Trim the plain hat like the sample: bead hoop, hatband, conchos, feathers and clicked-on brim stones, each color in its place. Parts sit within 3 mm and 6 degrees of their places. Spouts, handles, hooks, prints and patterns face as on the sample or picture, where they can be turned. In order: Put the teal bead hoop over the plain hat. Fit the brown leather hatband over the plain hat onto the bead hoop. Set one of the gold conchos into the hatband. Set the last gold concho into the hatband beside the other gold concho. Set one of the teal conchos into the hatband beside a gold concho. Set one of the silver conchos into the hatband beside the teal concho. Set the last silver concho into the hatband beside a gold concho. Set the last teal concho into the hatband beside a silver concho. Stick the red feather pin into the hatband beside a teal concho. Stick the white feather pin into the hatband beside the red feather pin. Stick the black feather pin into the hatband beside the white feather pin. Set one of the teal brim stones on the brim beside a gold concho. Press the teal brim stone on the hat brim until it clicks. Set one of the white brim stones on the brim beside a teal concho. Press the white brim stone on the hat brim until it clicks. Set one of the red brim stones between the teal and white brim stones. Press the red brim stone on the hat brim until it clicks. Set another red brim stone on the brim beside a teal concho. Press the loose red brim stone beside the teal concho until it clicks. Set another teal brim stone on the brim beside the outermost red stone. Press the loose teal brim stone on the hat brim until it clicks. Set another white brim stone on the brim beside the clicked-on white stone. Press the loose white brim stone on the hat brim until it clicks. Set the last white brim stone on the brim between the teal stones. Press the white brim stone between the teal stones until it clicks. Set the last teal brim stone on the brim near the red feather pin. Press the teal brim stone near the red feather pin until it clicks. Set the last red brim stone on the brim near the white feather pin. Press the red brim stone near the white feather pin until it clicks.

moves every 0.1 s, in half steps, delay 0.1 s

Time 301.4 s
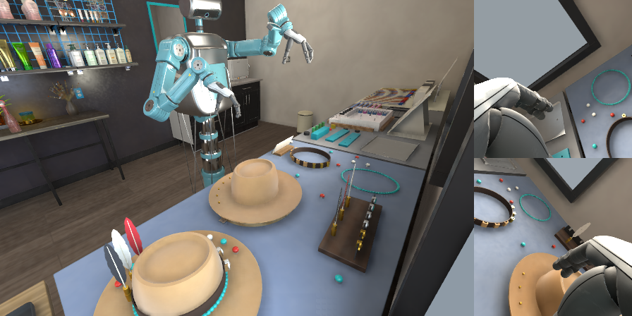C527 R486562484500600500587500451096t515488623i521606624m504606625e406555494 L570515525500600500413500549096t515512623i521394624m504394625e549495604

hold
R500502500 L500502500
R500510500e500508497 L500510500e500518497
R500520500e498516496 L500520500e499532494
R500528500e499524494 L501530498e499544492
R501534498e499532494 L501534498e502550491
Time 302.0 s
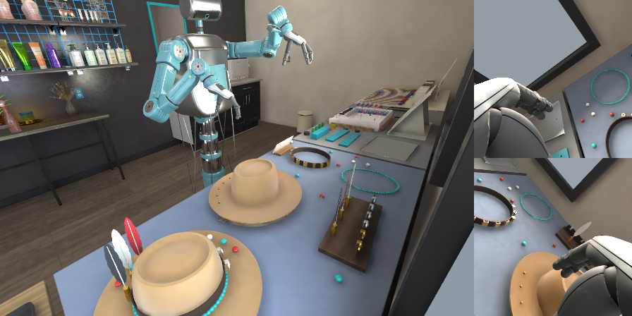C527 R486564484500600500587500451096t515488623i521606624m504606625e405557493 L570517525500600500413500549096t515512623i521394624m504394625e549499604

R501544498e498540496 L500544500e503556492
R501556498502500501500e497544500 L500552500e503562492
R503562500502500504500e498546503 L500556500e503564492
R503556500e500544503 L500548500e505556494
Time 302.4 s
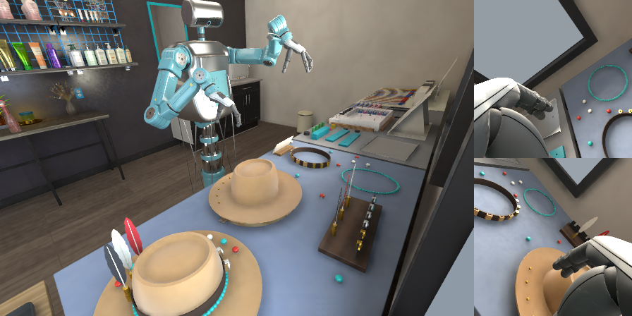C527 R486573484500600500587501451096t515488623i521606624m504606625e405565493 L570526524500600500413500549096t515512623i521394624m504394625e550511602

R501550498500500503500e501542498 L502542501e505550494
R501548498e502542497 L500542500e505550494
R503550500503500502500e504544498 L501544498e506552492
R503552500503500502500e503544500 L501544498502500501500e506552492
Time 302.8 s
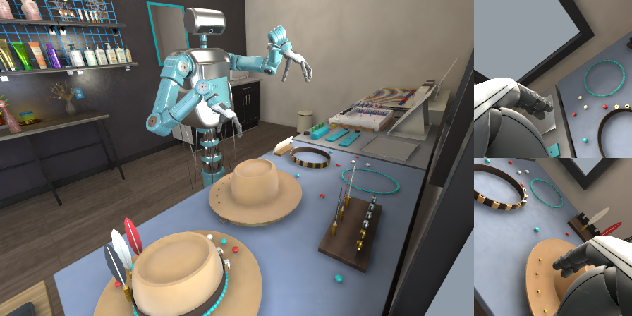C527 R487585484497600501587503451096t515488623i521606624m504606625e405574493 L570536524500600500413500549096t515512623i521394624m504394625e551523601

R503554500502500504500e503544500 L500544500e506552492
R501552498e504542498 L500542500e508552493
R502552497500500503500e502544497 L500544500e508554493
R502550497502500504500e505544496 L500542500e508552493
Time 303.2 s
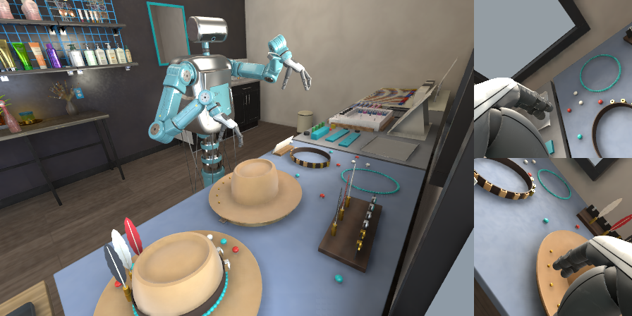C527 R487596484495600503587506451096t515488623i521606624m504606625e406583493 L570546524499600501413499549096t515512623i521394624m504394625e552534600

R503554500e504542498 L500542500e508552493
R503552500503500502500e504542498 L500540500e508550493
R503554500502500504500e504542498 L500542500e508552493
R501550498502500504500e504542498 L501540498e508550493
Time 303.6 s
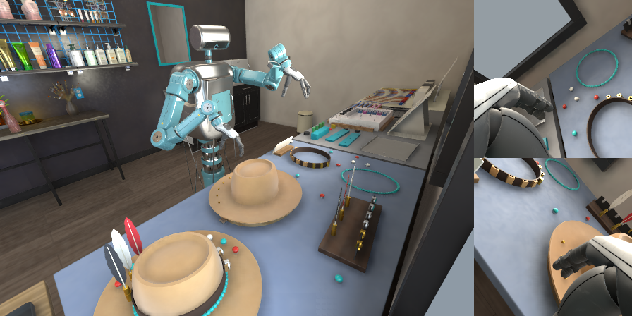C527 R487608483493600504587508451096t515488623i521606624m504606625e406593492 L570555524499600501413499549096t515512623i521394624m504394625e554545598

R501552498502500504500e504542498 L500542500e509552492
R503554500502500504500e504542498 L500542500e509552492
R503554500502500504500e504542498 L500542500e509552492
R503552500502500504500e504542498 L500540500e507552490
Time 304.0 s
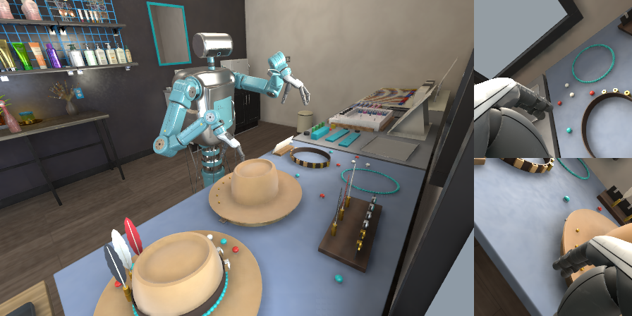C527 R488619483490599506586512451096t515488623i521606624m504606625e407602492 L570564524499600500413499550096t515512623i521394624m504394625e555556597

R501552498502500504500e504540498 L500540500e509550492
R501550498502500504500e504540495 L500538500e512544494
R501552498502500504500e505542496 L500538500e517538498
R500572500506500509500e503544500 L500544497e522536501
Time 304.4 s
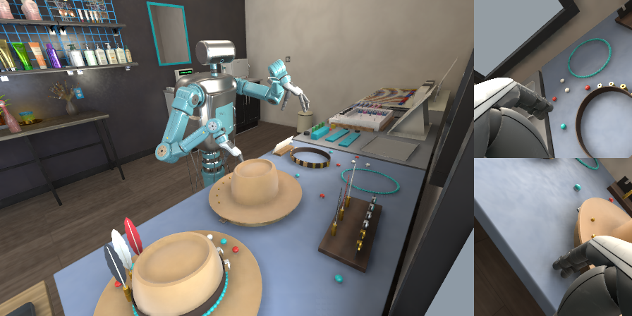C527 R489628483489599506586512451096t515488623i521606624m504604624e408610491 L570572525500600500413499549096t515512623i521394624m504394625e557567595

R497588500511500516500m500505503e504546501 L502544497e525532504
R504500495500500500500t500502501i500498501m500505505 L505498494e496498499
R502500497502500501500i500497501m499505504e504498498 Le492516494
Ri500498501m499505502e510504493
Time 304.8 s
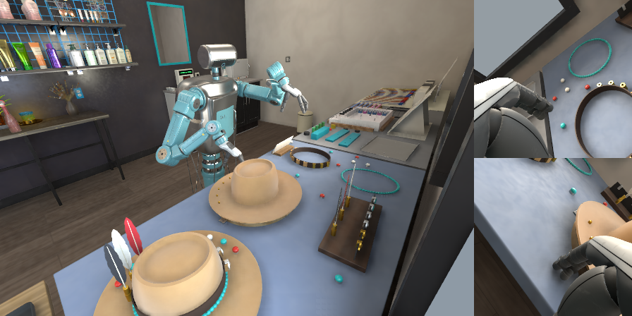C527 R490629482494600501586506450096t515488623i521605624m505601625e407613492 L570574525500600500413500549096t515512623i521394624m504394625e559568595

Rm500499499
L500500500
hold
hold
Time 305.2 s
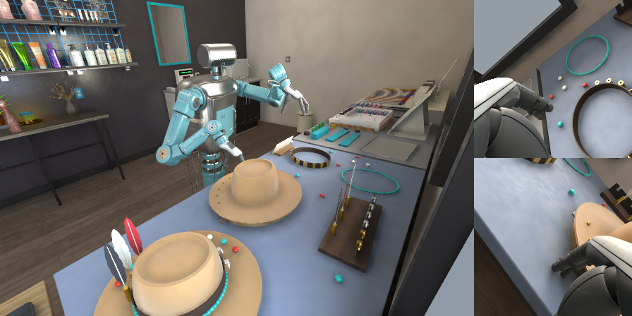C527 R490629482494600502587507450096t515490624i521602625m504605625e408613491 L570576524499600501413499549096t515512623i521394624m504394625e559569595

hold
hold
Rm500498501
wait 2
R512496504514490505500m500497501
R527486508525480507500
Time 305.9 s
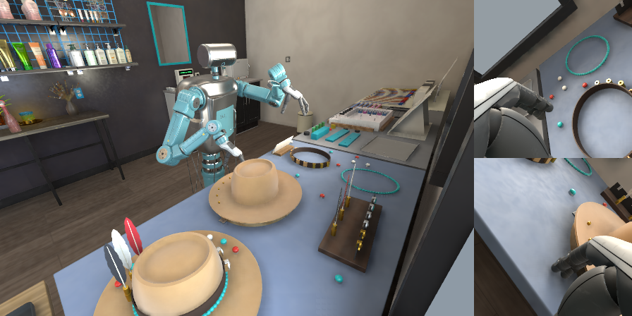C527 R490629482493600503587508451096t515490624i521602626m503605625e408613491 L570576524499600501413499549096t515512623i521394624m504394625e559569595

R544472511529478505500m501498501e567494448
R558458514526478502500m501501500e573476430
R568446509520482500500e576452420
R574438506514490501500m500501499e579440427
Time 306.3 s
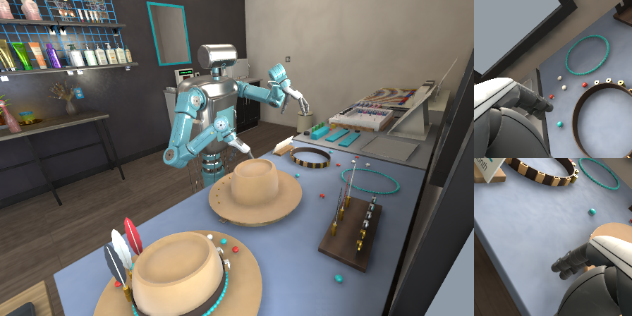C527 R501622485488597521593518468096t515490624i521602626m504603626e421611481 L570576524499600501413499549096t515512623i521394624m504394625e559570595

R577430498508496499500e584438439
R577422488502500497500e588438451
R576418480495502496500e581430456
R572416472491504496500e573422460
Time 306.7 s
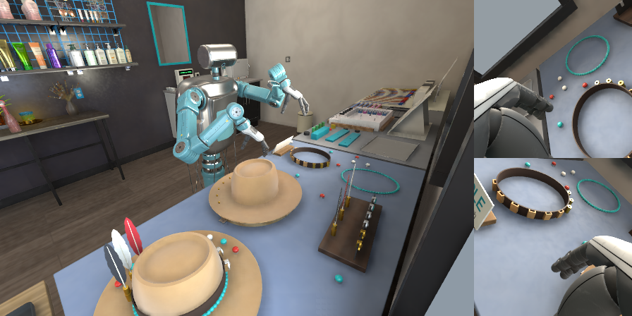C527 R517607484487596525594520472096t515490624i521602626m504603625e439598467 L570576524499600501413499549096t515512623i521394624m504394625e559570595

R567416465489506494500e568428474
R565418461489506494500e562430482
R564420458490506493500e558436489
R560424458490508493500e555446497
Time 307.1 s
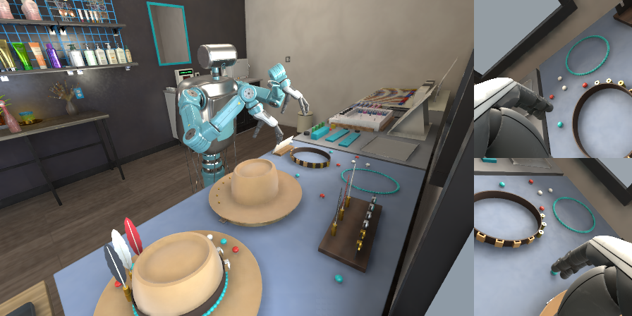C527 R531589476491598518593515467096t515490624i521602626m504603625e454582460 L570576524499600501413499549096t515512623i521394624m504394625e559570595

R553432460492508494500
R545444464493506492500
R536458472
R525474481498502496500
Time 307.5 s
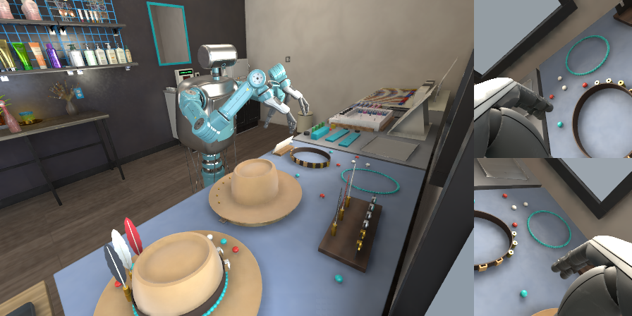C527 R542576468496599513592509462096t515490624i521602626m504603625e465571461 L570576524499600501413499549096t515512623i521394624m504394625e559570595

R513488490
R502496497
hold
hold
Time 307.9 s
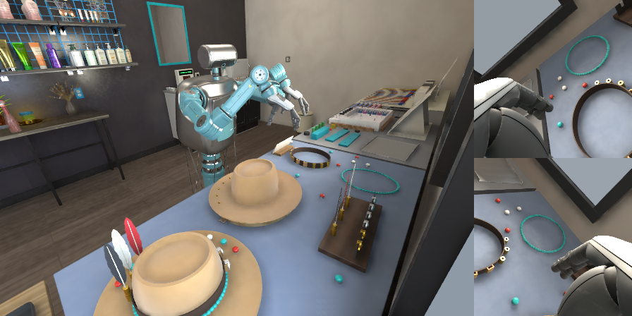C527 R544573466497599513592508461096t515490624i521602626m504603625e468569461 L570576524499600501413499549096t515512623i521394624m504394625e559570595

R500502500 L500502500
R503514500e508520503 L501514498e498518496
R503532500e516544505 L503530500e506534495
R504544498e522560501 L503544500e518538499
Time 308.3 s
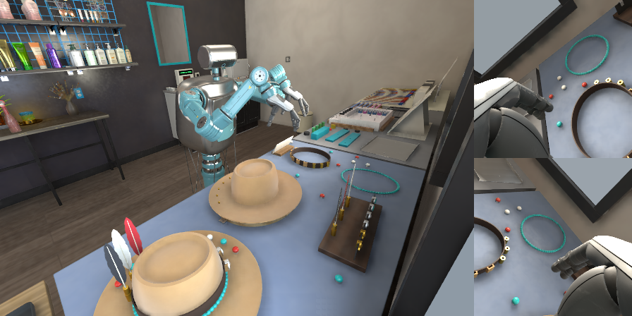C527 R544575466497599513592508462096t515490624i521602626m504603625e468570461 L570578524499600501413499549096t515512623i521394624m504394625e559571594

R501542498e521558499 L501540498e523530503
R499526502e517544501 L498526499e520516503
R496506502e513522502 L496508502e512502504
hold
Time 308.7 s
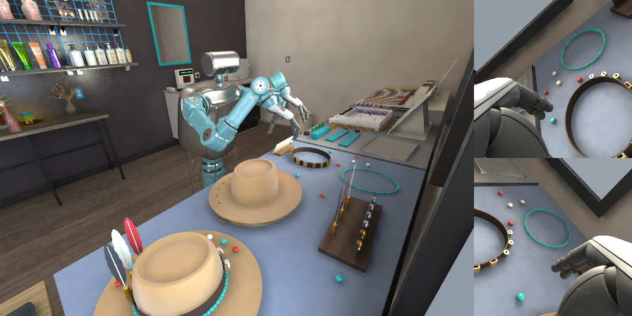C527 R545582466497599513592508462096t515490624i521602626m504603625e472582462 L571585524499600501413499549096t515512623i521394624m504394625e563578595

L499498502
R500502500
hold
hold
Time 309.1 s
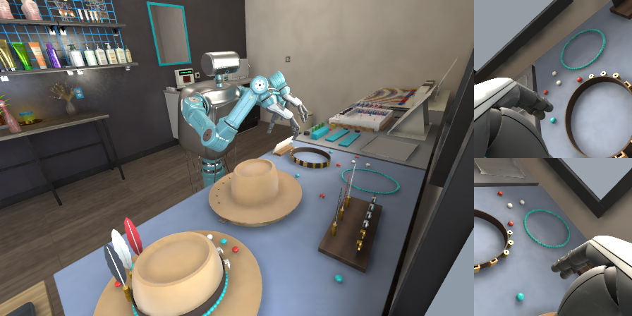C527 R544582466497599513592508461096t515490624i521602626m504603625e473583462 L570585524499600501413499549096t515512623i521394624m504394625e563577595

Li499500500m500507500
Li497500500m500533494
Li495500500m501555473
Lm502549457
Li497500500m502526462
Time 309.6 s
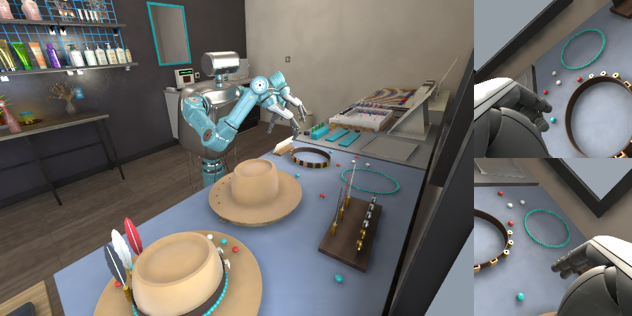C527 R544582466497599513592508461096t515490624i521602626m504603625e473583462 L570585524499600501413499549085t515512623i518395624m504430617e563578595

Lm501508479
hold
Lm500501494
Lm500500496
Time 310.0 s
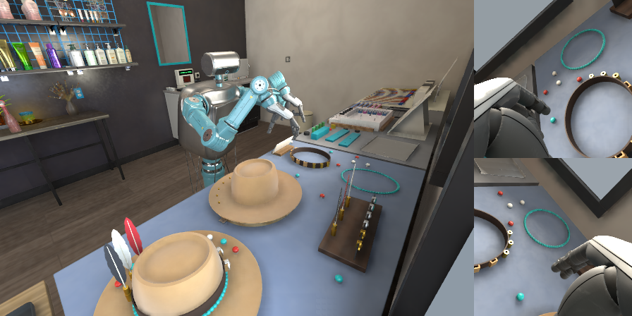C527 R544582466497599513592508461096t515490624i521602626m504603625e473583462 L570585524499600501413499549072t515512623i515395624m506457578e563578595

Ri499502499m500494500
Rt500499500i497503499m500469494
Rt500498499i495504498m501447472
Rm502452455
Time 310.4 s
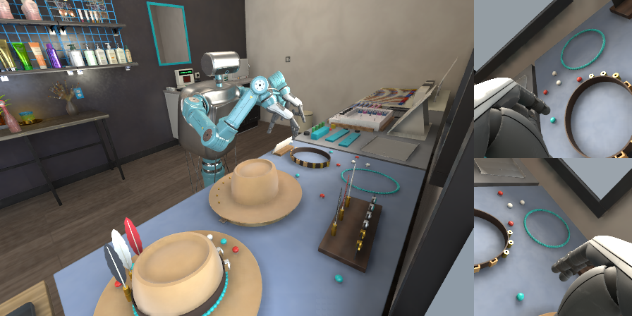C527 R544582466497599513592508461092t515490624i520601626m504591624e473583462 L570585524499600501413499549072t515512623i515395624m506457575e563578595

Rt500499500i497503499m503475463
Rm501493481
Rm500498493
Rm500500494
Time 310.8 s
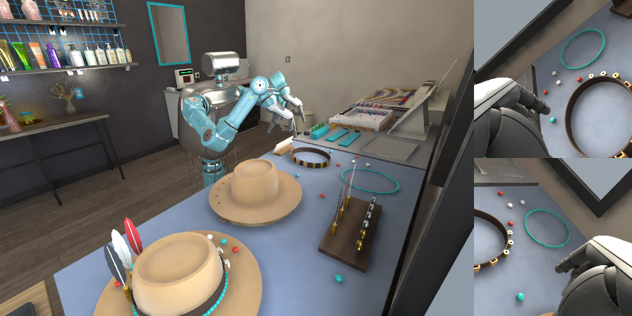C527 R544582466497599513592508461071t515488623i515605624m506544580e473583462 L570585524499600501413499549072t515512623i515395624m506457574e563578595

Rm500500496
hold
hold
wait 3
R510508497t500510502i500490502e495496496 L512510491t500495501i500510501e505496506
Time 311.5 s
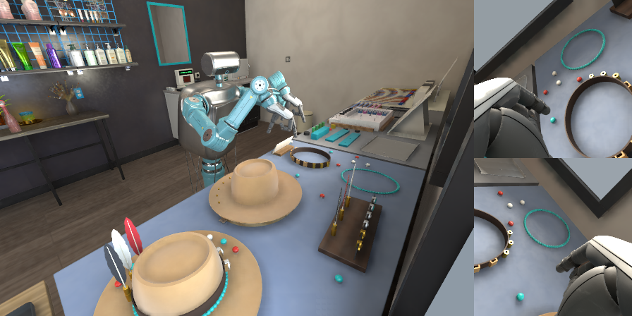C527 R544582466497599513592508461072t515488623i515606624m506543574e473583462 L570585524499600501413499549072t515512623i515395624m506457574e563578595

R519518495t500515501i500484501e492492494 L526520482497498500500t500489501i500515501e509488512
R532530487498502499500t500514499i500485497 L546536472495498504500t500488501i500515496e512482517
R543538483t500510494i500489490 L559546462494498505500t500489499i500513488e511478516
R555550481500502497500t500509488i501489483 L567550458494496505500t500490493i501512483e503490502
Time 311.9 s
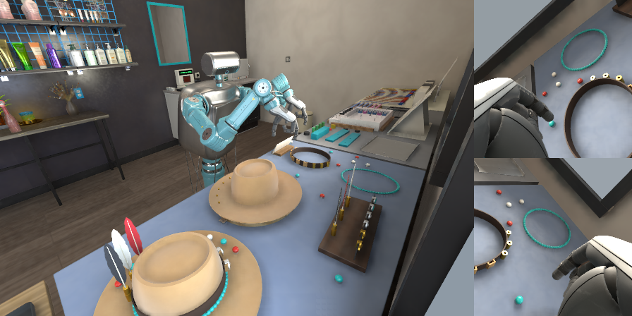C527 R548585464497599512592507461049t515502624i515590624m506543574e472582461 L575589521498600499413499549054t515502624i515410624m506457574e565575597

R561554479501502496500t501511485i501489487 L564548458493496502500t500488486i501510488e494504491
R559552479498502496500t501510488i501490493 L549540469493498502500t500489484i501509494
R548540484498502496500t501508493i500497498 L533526480t501489489i500503499
R534530488t500503497i500496499 L516512489t500493496
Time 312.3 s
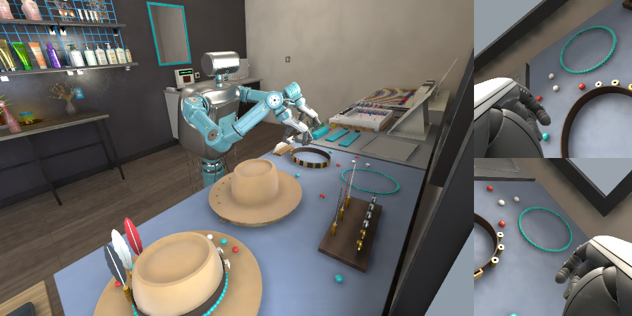C527 R561596460499599512591506460029t516516609i516575608m506543574e477585465 L588599513495600495412498547031t516487612i516425608m506457574e564575596

R523520493t500505499 L504504495i501506498m500500498
R512510497t500504499i501496499m500500499 Lt500499499i500502500m501500500
Rt500501500i500499500m500501500 Lt500498498i500502499
Ri500498500m501500500 Lt501490497i501508498m500500498
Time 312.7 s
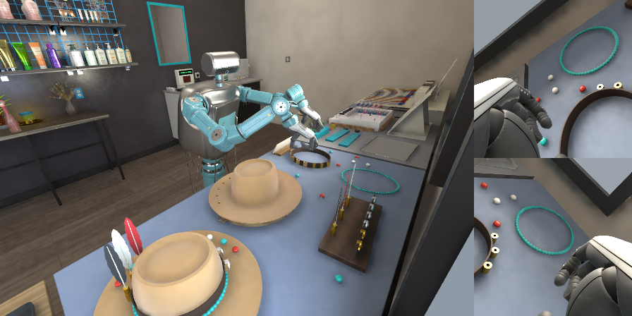C527 R566601458500599512591505459021t516522606i517571607m506543574e480585467 L590600511495600494412498547022t516480607i517430607m506456573e564575595

Rt501507499i501493498m500500498 Lt501498500i500499501m499500500
Rt501501500i500501500m500499500
Rm500500501 Lt500503501 B505503497
Lm500500501 B514509492
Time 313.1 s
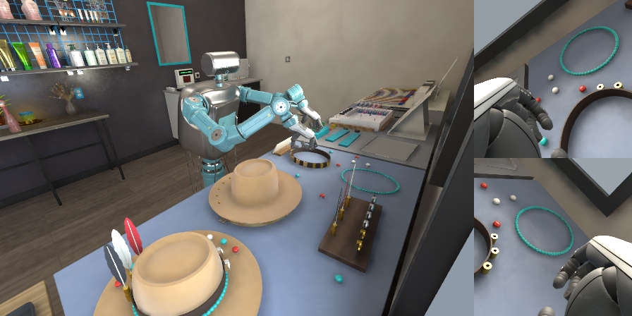C527 R566601458500599512591504459015t517525606i517567606m506543573e480586467 L590601511495600494412499547018t517476606i517430608m506457574e564575595

B524516487
B533522482
R503500500 B540526477
R501500498 B546529474
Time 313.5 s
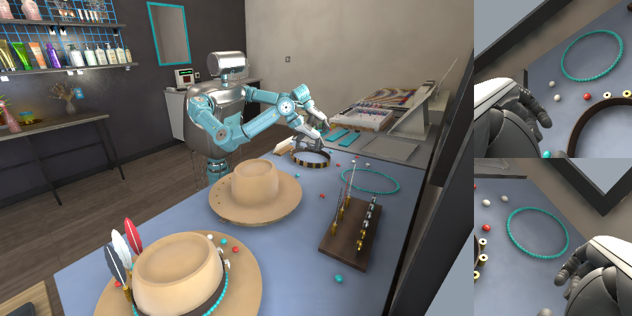C527 R572601454501599512590504456020t517523606i517571607m507544574e486586466 L598600507495600494413499550020t517477606i517429608m506457574e576575591

B551532472
B553533471
B553533470
B552532471
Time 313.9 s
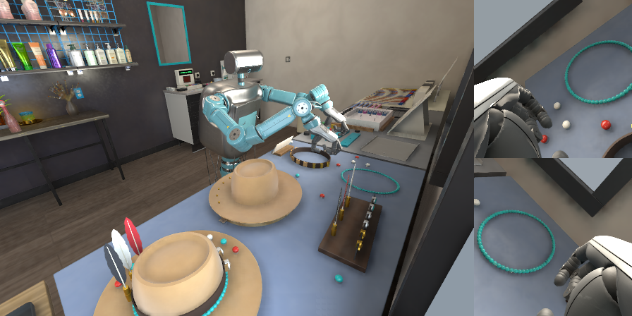C527 R586601445502599512586504448020t517522606i517571607m507544574e502586464 L617601494495600495418499557020t517477606i517429608m506457574e601575581

B548530473
B543527476
B536523480
B528518484
